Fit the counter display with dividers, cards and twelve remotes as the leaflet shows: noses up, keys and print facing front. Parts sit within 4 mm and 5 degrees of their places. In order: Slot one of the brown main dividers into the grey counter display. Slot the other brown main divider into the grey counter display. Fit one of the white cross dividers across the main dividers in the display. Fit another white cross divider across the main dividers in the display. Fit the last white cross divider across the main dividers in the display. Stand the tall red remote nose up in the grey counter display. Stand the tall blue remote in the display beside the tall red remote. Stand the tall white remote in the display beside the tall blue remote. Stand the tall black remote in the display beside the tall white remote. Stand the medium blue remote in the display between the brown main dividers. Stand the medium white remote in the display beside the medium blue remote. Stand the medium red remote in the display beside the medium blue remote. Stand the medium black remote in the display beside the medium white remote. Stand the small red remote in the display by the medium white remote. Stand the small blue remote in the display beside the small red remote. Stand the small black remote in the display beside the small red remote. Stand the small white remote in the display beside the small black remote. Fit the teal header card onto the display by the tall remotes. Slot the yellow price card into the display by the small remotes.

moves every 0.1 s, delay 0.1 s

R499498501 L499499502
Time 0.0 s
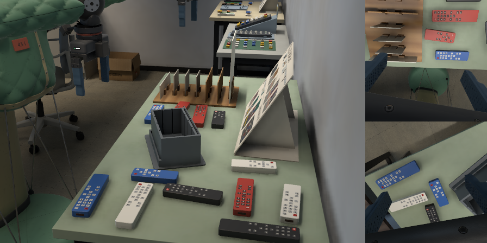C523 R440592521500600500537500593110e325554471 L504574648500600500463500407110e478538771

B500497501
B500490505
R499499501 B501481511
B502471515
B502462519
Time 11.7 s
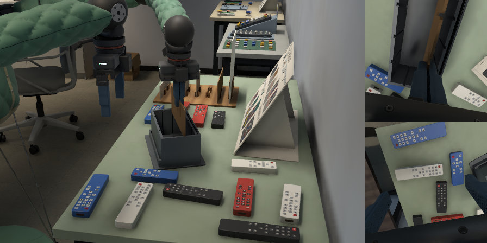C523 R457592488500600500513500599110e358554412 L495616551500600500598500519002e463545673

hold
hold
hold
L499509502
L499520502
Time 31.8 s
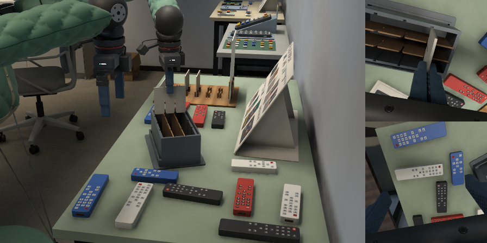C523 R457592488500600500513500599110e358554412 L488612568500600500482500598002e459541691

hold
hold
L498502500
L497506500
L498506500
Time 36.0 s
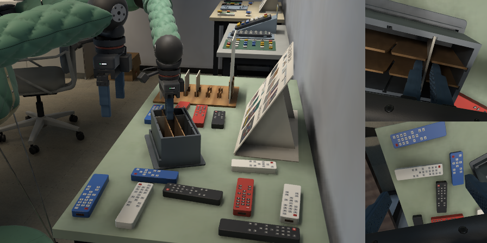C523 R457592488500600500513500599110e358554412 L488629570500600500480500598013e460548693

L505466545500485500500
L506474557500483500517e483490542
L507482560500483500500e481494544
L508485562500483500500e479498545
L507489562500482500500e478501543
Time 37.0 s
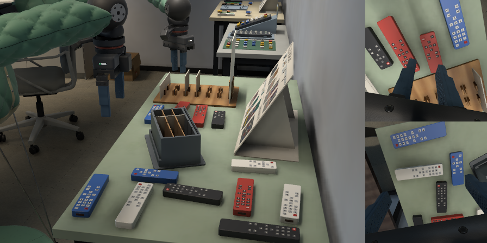C523 R457592488500600500513500599110e358554412 L496611630500600500426500567030e433544743

L508498564500482500500e474509531
L507501564500482500500e474510529
L507504563501483500500
L507506561501483500500
L506511557500484500500
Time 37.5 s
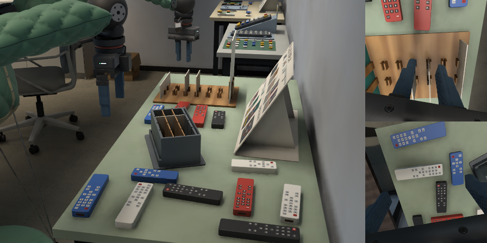C523 R457592488500600500513500599110e358554412 L501612665500600500408500539030e416550762

L505515548500486500500e484511515
L503516531501489500500
L502515517501492500500
L500509506
L499502501
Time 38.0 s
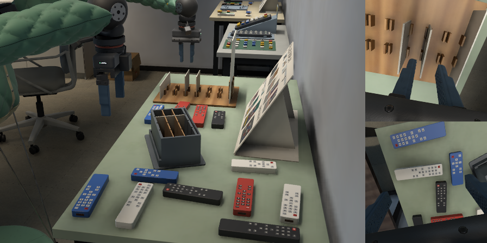C523 R457592489500600500513500599110e358554412 L504621683500600500402500518030e409554768

hold
L499498500
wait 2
L499498499
L499498498
hold
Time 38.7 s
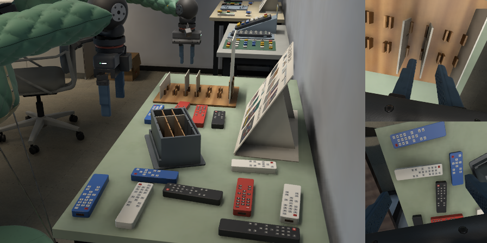C523 R457592489500600500513500599110e358554412 L504621683500600500402500519030e409554768

hold
hold
L499512500
L500525500
L500528500
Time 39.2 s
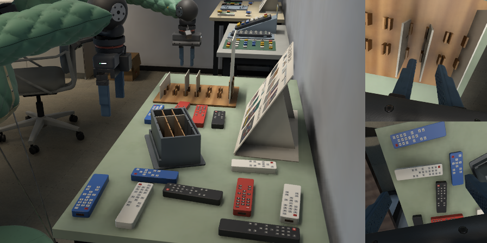C523 R457592488500600500513500599110e358554412 L504626683500600500402500519030e410556768

L500524500
L499518500
L498512500499500500470
L498505501
Le506498495
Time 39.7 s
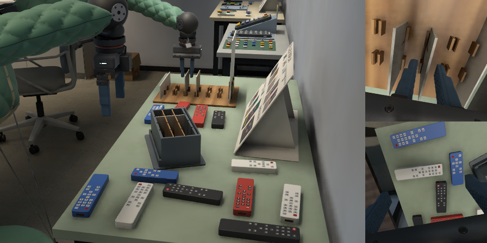C523 R457592488500600500513500599110e358554412 L504636683500600500402500519004e411559768

hold
L499496499
L499486500
L499475498
L498466485500505500500
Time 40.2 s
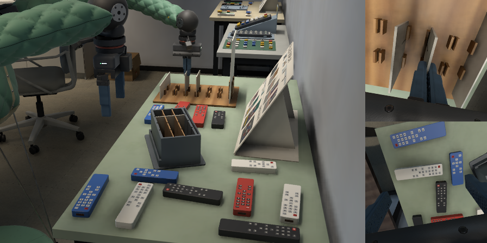C523 R458592489500600500513500599110e358554412 L504631683500600499402500519002e410557768

L496461469501511500500
L495465455501514500500e526481476
L494472444500516500500e531480470
L493479441500516500500
L493482440500515500500
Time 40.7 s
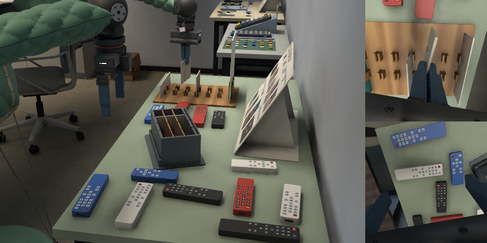C523 R457592488500600500513500599110e358554412 L501615658500600500410500543002e421548757

L493484439499516500500
L492486440499516500500e533488460
L492487439499516500500e533486456
L493488439500515500500
L493491439500515500500
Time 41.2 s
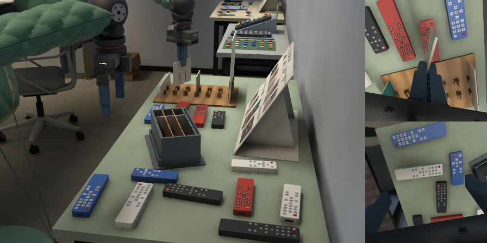C523 R457592488500600500513500599110e358554412 L498608625500600500426499568002e438541736

L494492439499516500500
L493492439499516500500e529496449
L493493439499516500500e527495446
L493495440500516499500
L493498440500515499500
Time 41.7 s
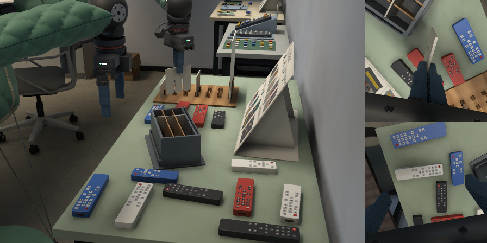C523 R457592488500600500513500599110e358554412 L494605591500600501450499586002e451537710

L492499438499516500500
L493502440499516500500
L494507446499514500500e516507446
L494511454499512500500e513509452
L496512470499509499500e510513467
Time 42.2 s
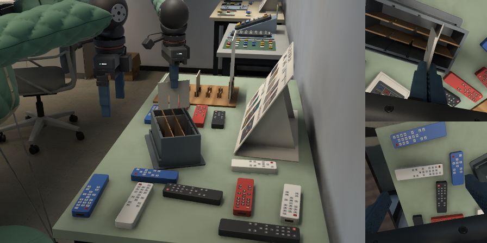C523 R457592488500600500513500599110e358554412 L491608560499600500475499597002e460539682

L497513484499507499500
L498508496
L499503500500501500500
hold
L499498501
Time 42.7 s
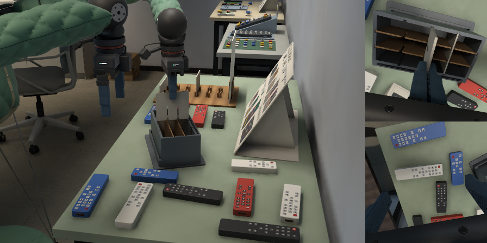C523 R457592488500600500513500599110e358554412 L491612555500600500481500598002e461541678

hold
hold
L499498502
L499498503
hold
hold
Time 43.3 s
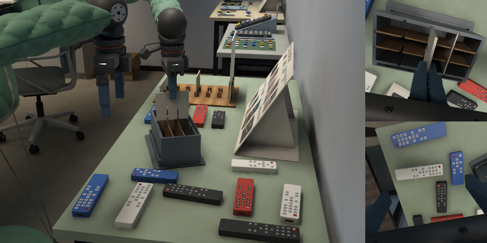C523 R457592488500600500513500599110e358554412 L491612556500600500481500598002e461541678

hold
L499502501
L499506502
L499506502
L499504502
L498502504
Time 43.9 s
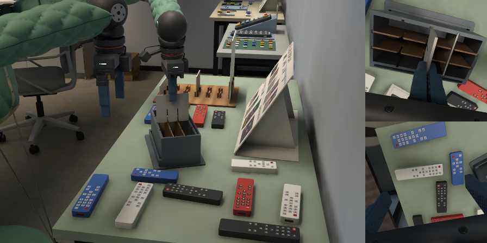C523 R457592488500600500513500599110e358554412 L491614556500600500481500598002e462542679

L498501505
L500501499
L501502493
L499502499
L497502509
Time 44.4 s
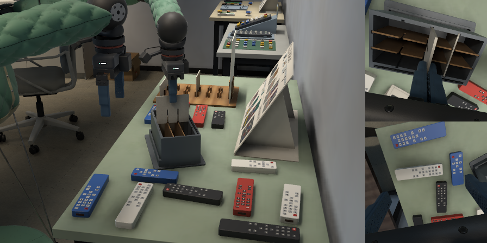C523 R457592488500600500513500599110e358554412 L491615555499600501481498598002e462543677

L499500504
L500500495
L499500496
L498500502
L498499505
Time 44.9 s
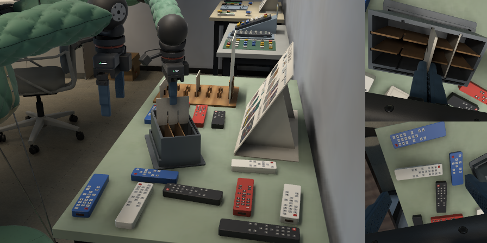C523 R457592488500600500513500599110e358554412 L491616555500600501481499598002e462544678

hold
L499498502
hold
L499500501
L499508501
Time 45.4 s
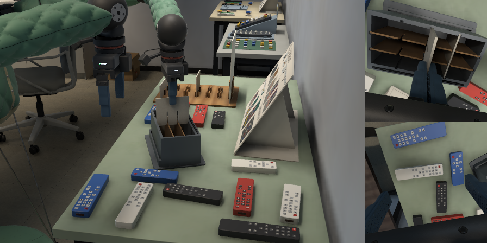C523 R457592488500600500513500599110e358554412 L490616556500600500481500598002e462544679

L499516501
L499518501
L499516501
L499513501
L499510501
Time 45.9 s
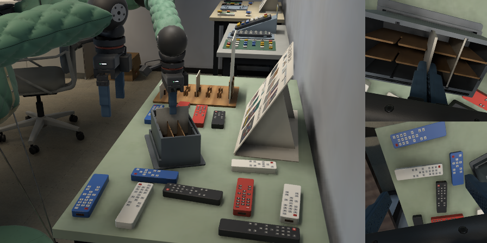C523 R457592488500600500513500599110e358554412 L490626556500600500481500598002e463548678

L499513501
L499517501e503512493
L499518501e503512493
L499516502e503512494
L499511501
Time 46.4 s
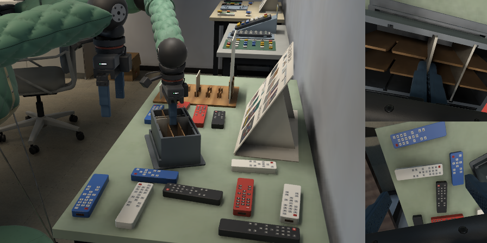C523 R457592488500600500513500599110e358554412 L491634556500600500481500598002e464552677

L499507501500500500511
hold
hold
hold
hold
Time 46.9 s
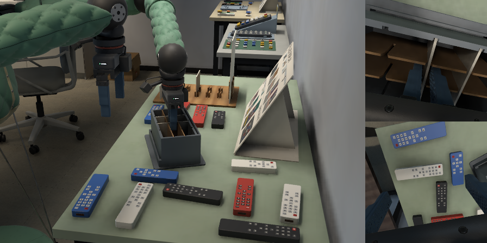C523 R457592488500600500513500599110e358554412 L490637556499600500481500598013e464553677

hold
hold
L499486501
L500473503499499500500
L502463515499495500500
L504461529500490500500
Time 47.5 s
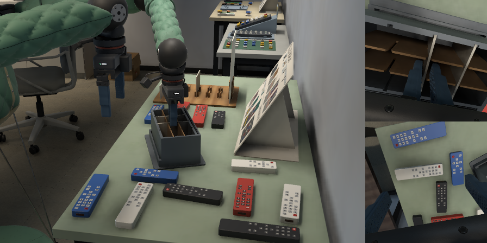C523 R457592488500600500513500599110e358554412 L491630557499600500480500598013e463549680

L507465544500486500500
L508476555500485500517
L511482561500484500500e485493546
L511486562501484500500e484494543
L511488561501484500500e483498542
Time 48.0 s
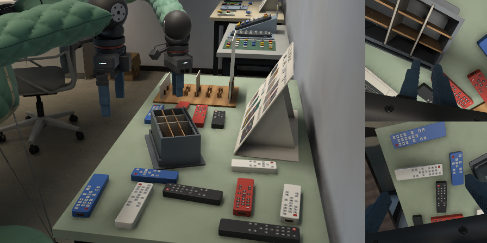C523 R457592488500600500513500599110e358554412 L496615583500600499455501589030e454542705

L510490561500484500500e482502542
L510491562500484500500e481503541
L510493563500484501500e480504539
L511495562500484501500
L511496562501484500500
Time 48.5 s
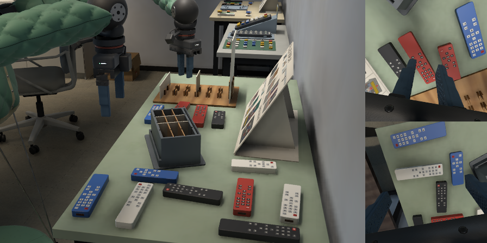C523 R457592488500600500513500599110e358554412 L502611616500600499430500572030e442542731

L511497562501484500500
L511498562500484500500e478508532
L510500562500484500500e478506529
L510502563501484500500e479507526
L511504561501485500500e481511523
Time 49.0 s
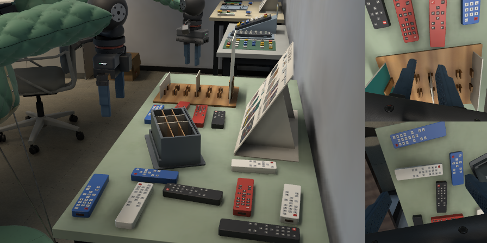C523 R457592488500600500513500599110e358554412 L509611650500600499412500547030e428546750

L511507561500485500500e481512522
L509511555500485499500
L507513546501487499500
L505516532501490500500
L503515517500494500500
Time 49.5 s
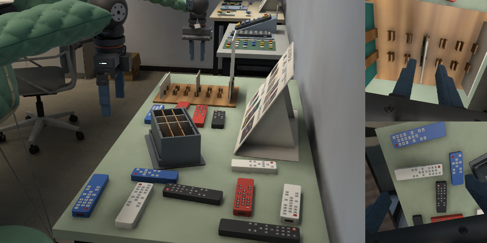C523 R457592488500600500513500599110e358554412 L514617679500600500402500522030e417552761

L500509506500497500500
hold
hold
hold
hold
hold
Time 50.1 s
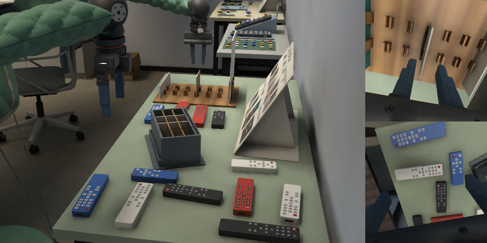C523 R457592488500600500513500599110e358554412 L515621681500600500402500518030e417553762

L500499498
hold
hold
hold
L498512500
L499525500
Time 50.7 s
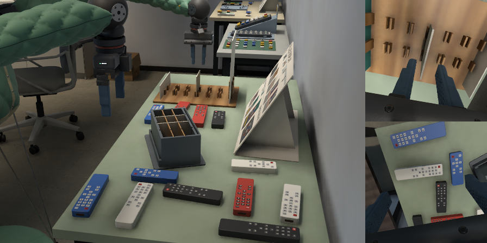C523 R457592488500600500513500599110e358554412 L515621681500600500402500518030e417554762

L499529501e509508494
L499523500
L499517500
L499512500500500500470
L499505500
